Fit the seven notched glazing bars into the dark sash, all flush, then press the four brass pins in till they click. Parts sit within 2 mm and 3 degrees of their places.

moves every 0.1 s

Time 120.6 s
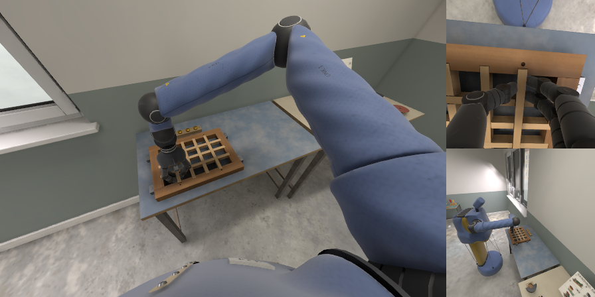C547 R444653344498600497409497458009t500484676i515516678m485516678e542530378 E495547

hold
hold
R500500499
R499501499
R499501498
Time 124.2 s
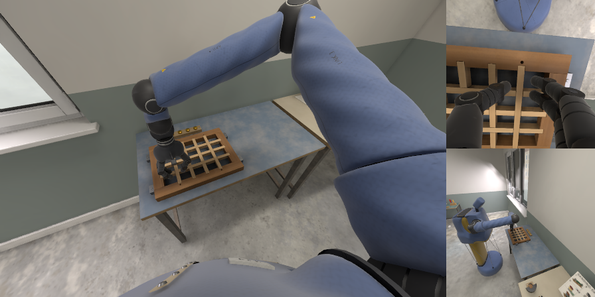C547 R444643344498600497409497458048t500464681i515534682m485534682e543519376 E495547

Rt500446501i500555500m500557500
Rt500456495i500549495m500544496
Rt500475494m500529494
Rt500486495m500513496
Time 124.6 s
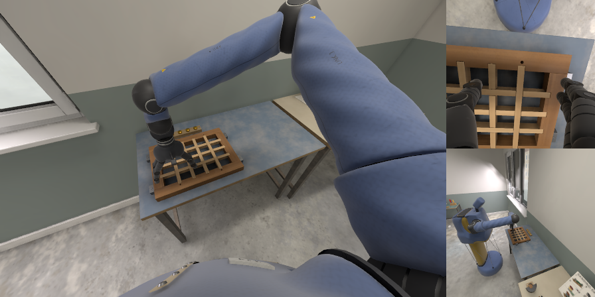C547 R444643344498600497409497458149t500414679i515586680m485584680e543519376 E495547

hold
hold
R497498508500497500500t500508500i500493500m500492500
R493497517500493500500t500513500i500489500m500488500
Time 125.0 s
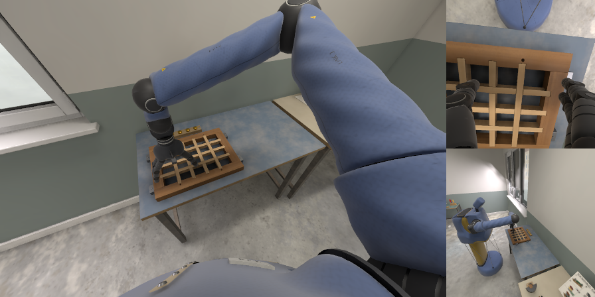C547 R444643345498600497410497456152t500409677i515588679m485588679e543519376 E495547

R490497524500489500500t500512500i500489500m500489500
R489498527501486500500t500509499i500490499m500490499
R489498530501484500500t500507499i500490499m500490499e492493497
R489498529501483500500t500506500i500490500m500489500
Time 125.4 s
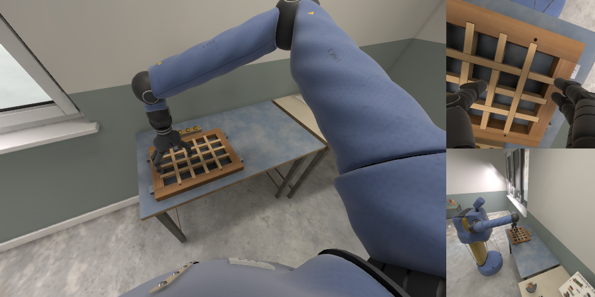C547 R440642357499600496420497440125t500424677i515572678m485572678e541517375 E495547

R488499529501482500500t500506500i500489500m500488500
R489499529502482500500t500507500i500488500m500488500
R489499529502482500500t500508500i500489500m500488500
R489498529502481500500t500508500i500488500m500488500
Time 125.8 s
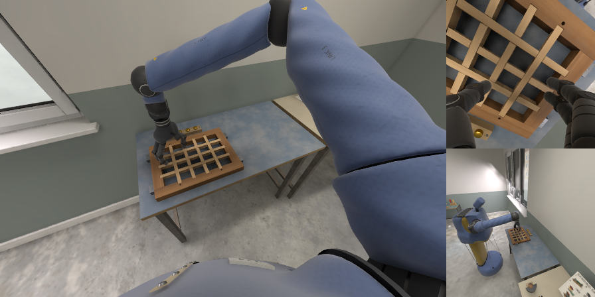C547 R435642369500600497439497421103t500433677i515559678m485557678e536515373 E495547

R488498529501480500500t500509500i500488500m500488498e484494496
R489499530501480500500t500509500i500488496m500488493e483493495
R489499529502480500500t500509500i500488489m500488487
R489499529502479500500t500509500i500487483m500487485
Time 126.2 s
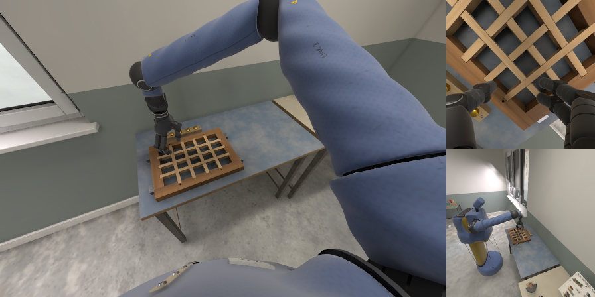C547 R431642382501600497465498406076t500443677i515543674m485541671e530511371 E495547

R489498529502479500500t500509498i500489486m500489489
R489499529501480500500t500512491i500490493m500490495
R489499530501481500500t500512487i500490498m500491499
R488499529501481501500t500513485i500495500m500494500
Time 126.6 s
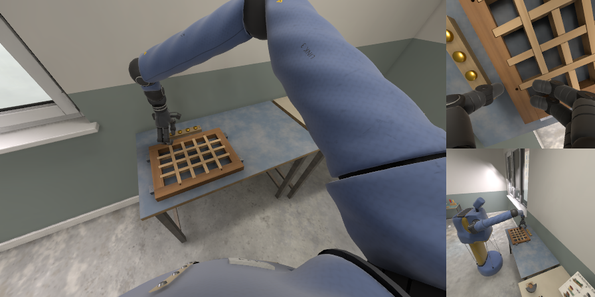C547 R425642397501600498498498400044t500460666i515527660m485526661e522510369 E495547

R489499529502482501500t500511490i500495500m500496500e480497494
R489499529502482501500t500508495i500497500e478499494
R489499529502483500500t500506499
R489501528501484500500t500505500
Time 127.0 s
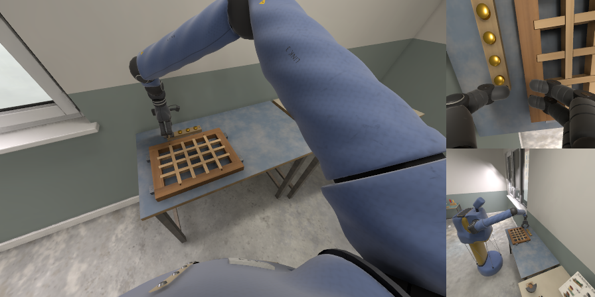C547 R421642408501600499521499402031t500470658i515524660m485524660e513510366 E495547

R490502529501485500500t500505500e482518500
R490504527501487501500t500504499i500499499m500498499e485523502
R493506521501492501500t500502500i500499500m500499500e488521502
R495506513502496500500t500501499i500498499m500498499e490519502
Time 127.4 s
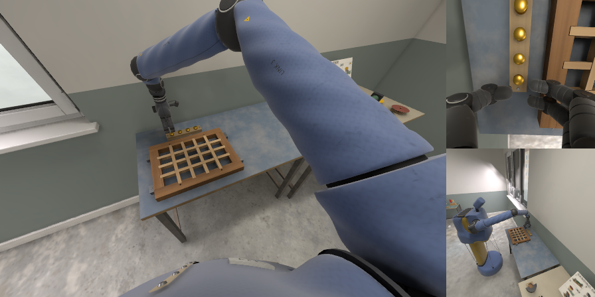C547 R417645420500600499539499408025t500475658i515523660m485523660e507516366 E495547

R498502505t500500501i500500501m500501500e496512502
R500500500501500500500i500501500m500501500e497507501
R500498499e498503500
hold
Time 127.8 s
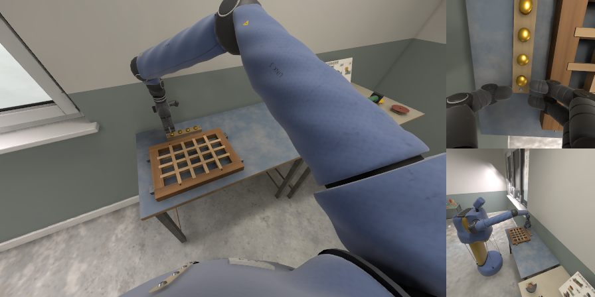C547 R417645421500600500540500408026t500475659i515523660m485523660e506518366 E495547

R500502499
R501514500
R501526500e498526506
R501525500e499530507
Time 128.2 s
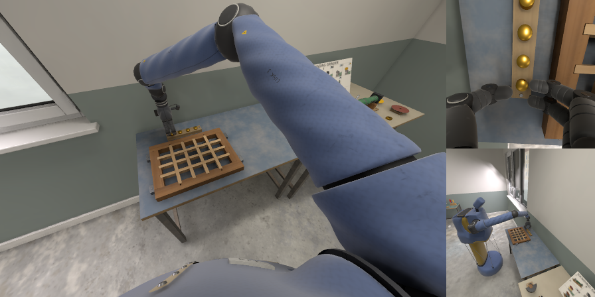C547 R417653421500600500540500408026t500475659i515523660m485523660e506523368 E495547

R500519499e500524505
R500511499e500516503
R500508498
R500505499
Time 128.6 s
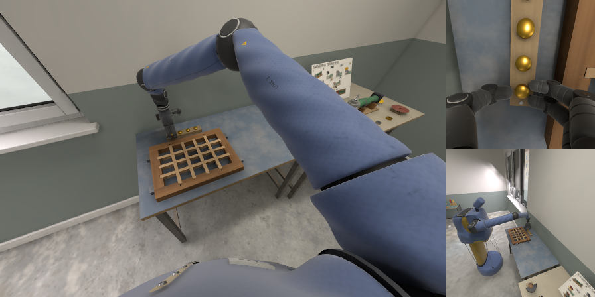C547 R417658421500600500540500408026t500475659i515523660m485523660e507529369 E495547

R500502499
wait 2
R500500499i500500501
R500501499
Rt500501500
Rm500500501
hold
Ri500500501
Rt500504500i500496501m500496501
Rt500505500i500495501m500495501
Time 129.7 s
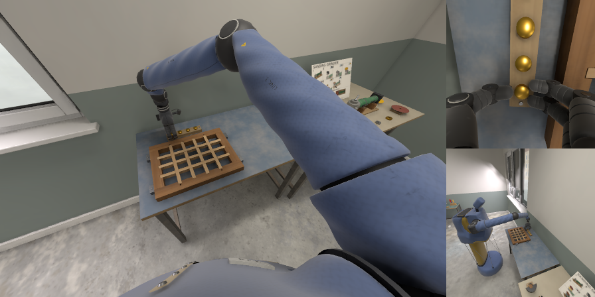C547 R417658421500600500540500408023t500477659i515522660m485522660e506530369 E495547

Ri500495500m500495500
Rt500499500i500495500m500495500
Ri500495500m500499500
Ri500495500
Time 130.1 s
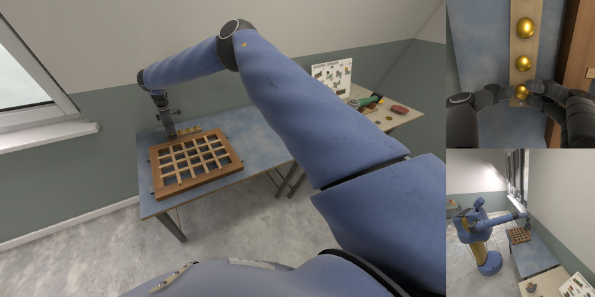C547 R417658421500600500540500408017t500478659i515517660m485519660e506530369 E495547

Rt500502499i500500499m500499500
Rt500504498i500500499m500498499
Ri500499499
R500501499t500504498m500497499
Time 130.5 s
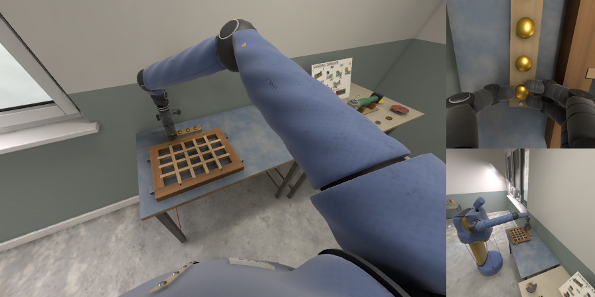C547 R417659421500600500540500408016t500479658i515517659m485519660e506530369 E495547

hold
Rt500503499
hold
hold
R500498499
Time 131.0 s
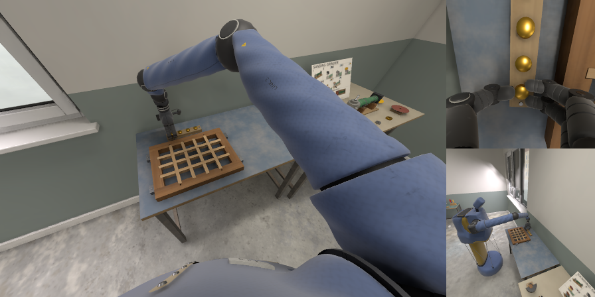C547 R417659421500600500540500408016t500479658i515517659m485519660e506530369 E495547

R500495499
R500492499
R500489499
R500485498
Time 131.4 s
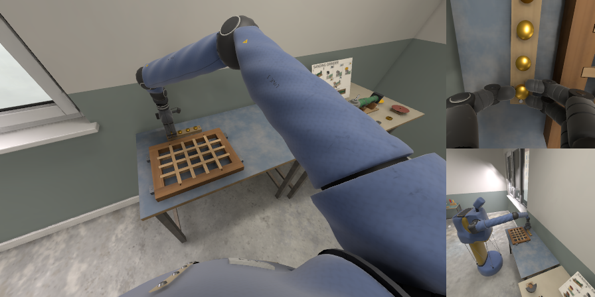C547 R417656421500600500540500408016t500480658i515517660m485519660e507528369 E495547

R500482496
R501480487
R502482475
R503488464
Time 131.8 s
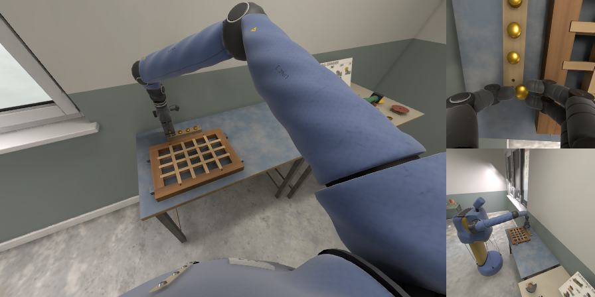C547 R418649414500600501540501408016t500480658i515517660m485519660e511522369 E495547

R504494459
R504501462
R504504469e508500502
R502506479i500497499m500496499e503502501
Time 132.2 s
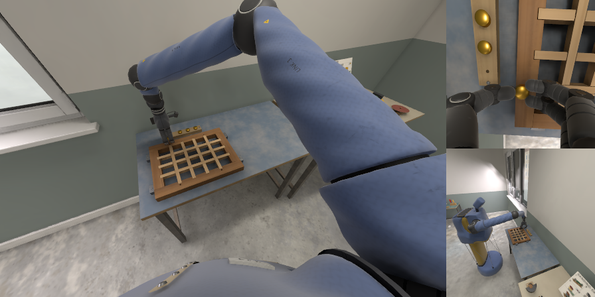C547 R420649401500600501540501408016t500480658i515517660m485519660e517519370 E495547

R501505486
hold
R500500497499500500500
hold
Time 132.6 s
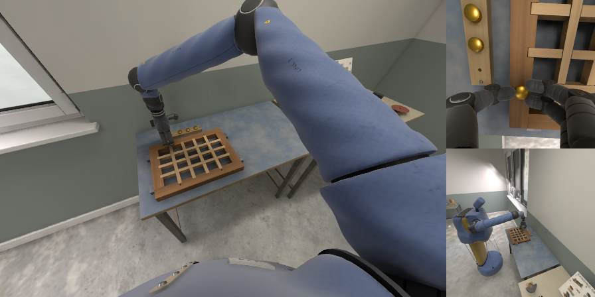C547 R420650398500600500540500408015t500480658i515516660m485519661e518520371 E495547

Rt500502500i500498499m500497498
hold
hold
hold
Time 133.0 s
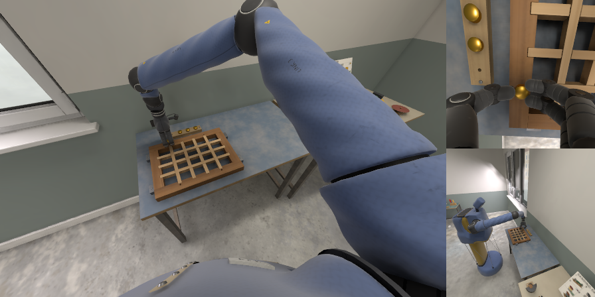C547 R420650398500600500540500408016t500479659i515516660m485519660e518520371 E495547

R500500499
hold
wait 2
R499499498
R499500498
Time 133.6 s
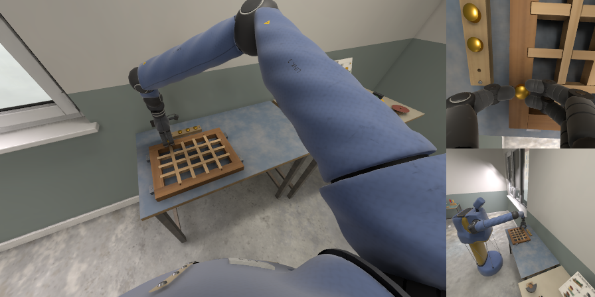C547 R420651398500600500540500408016t500479659i515516660m485519660e518520371 E495547

R499502498
R499504499
R500504500
R500504500
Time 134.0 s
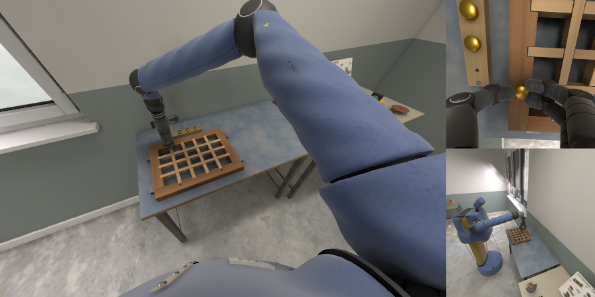C547 R420652397500600500540500408016t500479659i515516660m485519660e517521371 E495547

hold
hold
hold
Rt500505498i500496498m500494498
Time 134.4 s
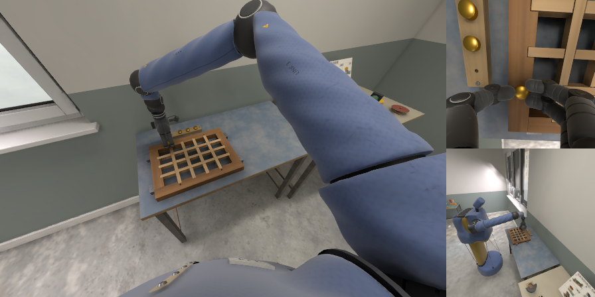C547 R420653398500600500540500408016t500480658i515516660m485519660e517522371 E495547

R499501500t500508496i500493496m500492496
R499502500t500509496m500491496
R499503500
R499504500t500507497i500492496
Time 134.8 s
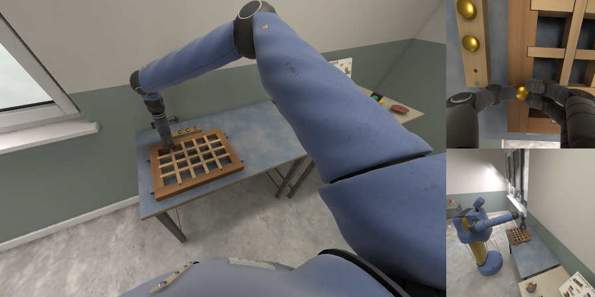C547 R420653398500600500540500408014t500482657i515517660m485519660e517522371 E495547

R499504500t500506498
Rm500490495
R499502500
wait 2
R499500500t500503499i500496498m500495498
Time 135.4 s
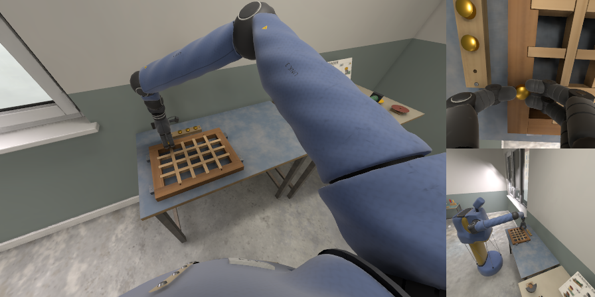C547 R420654398500600499540499408014t500482657i515517659m485519660e517522371 E495547

R499499500t500501500i500499500m500499500
Rt500499500i500501500m500501500
R500498500t500497500i500503500m500503500
R500495499t500496500i500504500m500504500
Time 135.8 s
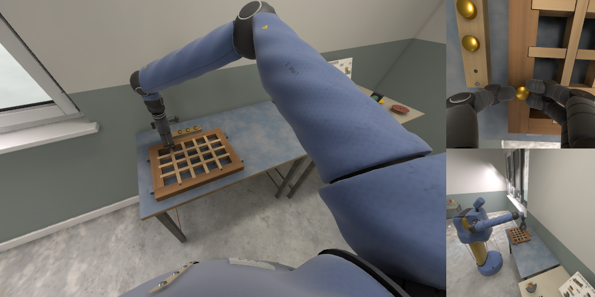C547 R420653398500600500540500408017t500480657i515518660m485520660e517522371 E495547

R500491499
R500489496i500503500m500501500
R502490492
R504494488t500499501
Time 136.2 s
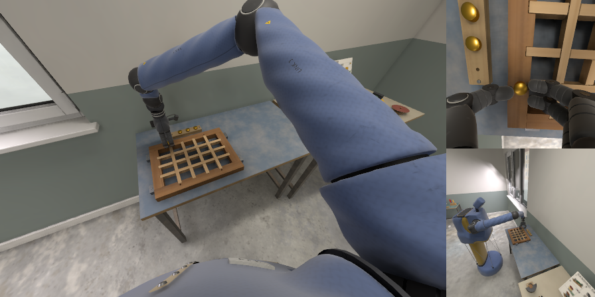C547 R421650396500600500540500408023t500477657i515522660m485523660e519520371 E495547

R505498486
R504502489t500499501
R501505495
R500507499
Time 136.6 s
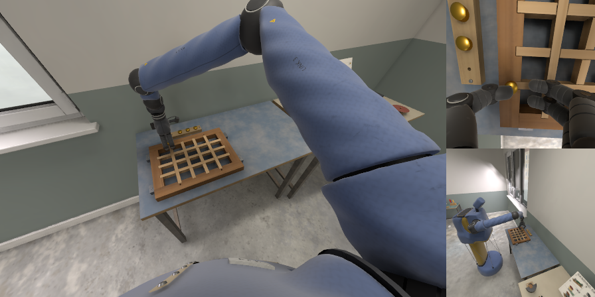C547 R422651393500600500540500408024t500476658i515522660m485523660e521520372 E495547

R499508499
R500509498
R500509498t500499502
R500509497
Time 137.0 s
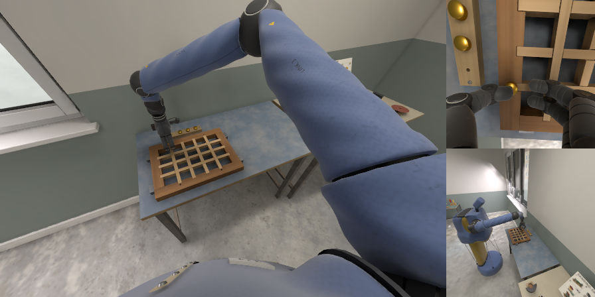C547 R422653393500600500540501408024t500476657i515522660m485523660e520521372 E495547

R499507498t500499503
hold
R500506497t500499504
Rt500498505
hold
Rt500498505
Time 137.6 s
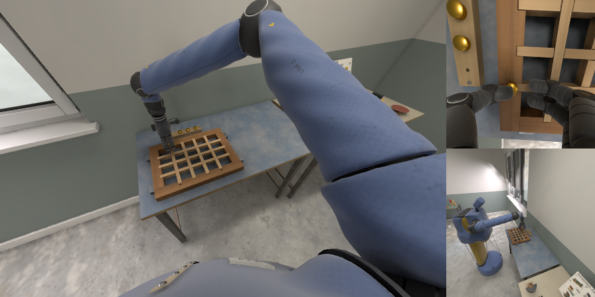C547 R422653394499600501539501408024t500476657i515522660m485523660e520521372 E495547

hold
R500505498t500498505
R500498498t500497505
R502491500t500497505e499493498
R510486513
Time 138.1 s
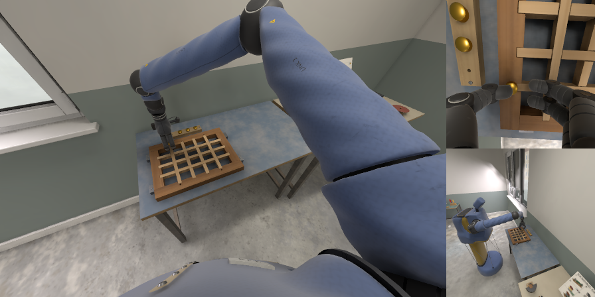C547 R423651394500600500540500408026t500474662i515523660m485523660e521520371 E495547

R518484526t500499500
R525489536t500501497
R529494542
R530498543
